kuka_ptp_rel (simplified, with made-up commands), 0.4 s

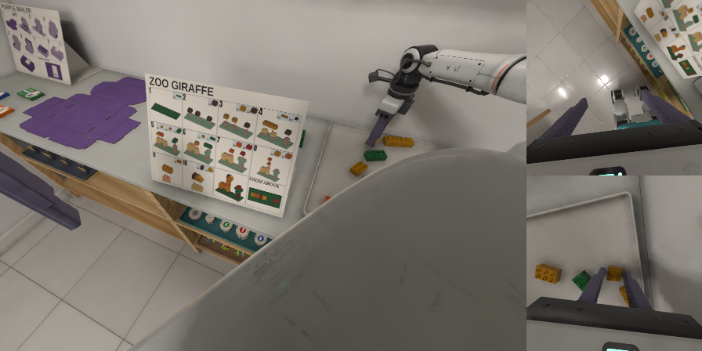R joints 86 91 -101 69 -84 77 -34, 324 -684 29, 0 0 -100, 18 -98 0, 45. L joints 121 39 -87 114 121 -100 78, 346 138 295, 0 0 -100, 0 -100 0, 128. Torso joints 337. Base. Head -37 52. Camera 130 -46 499, 49 -37 -78, -60 -80 0

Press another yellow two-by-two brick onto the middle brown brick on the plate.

R: PTP_REL {A1 -0.40, A2 -0.21, A3 -0.30, A4 -0.21, A5 0.33, A6 -0.58, A7 -0.08}
R: GRIP(20.4)
